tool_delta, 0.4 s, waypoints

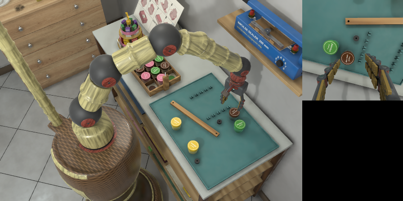R 297 1243 828, 1 100 1, -75 0 66, 72. Base. Camera 2199, -7 82 57, 100 8 0

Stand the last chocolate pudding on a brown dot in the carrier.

R489479524500501488500 B500500500
